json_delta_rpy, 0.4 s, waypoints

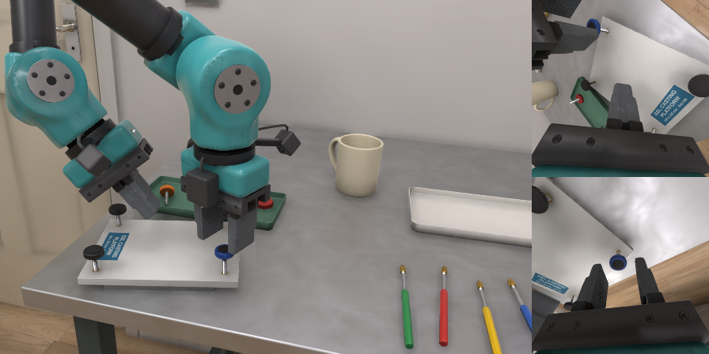R 703 -100 83, 1 2 -100, 86 -50 0, 40. L 591 -61 90, 60 3 -80, -77 -26 -59, 0. Camera 806 -615 396, -10 91 -41, 99 12 3

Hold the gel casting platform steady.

{"right": {"position": {"x": -1.8, "y": 2.7, "z": -0.7}, "rotation": {"roll": -0.8, "pitch": 0.4, "yaw": 0.6}}, "left": {"position": {"x": -22.7, "y": 6.5, "z": -51.7}, "rotation": {"roll": 7.5, "pitch": -1.6, "yaw": -6.3}}}
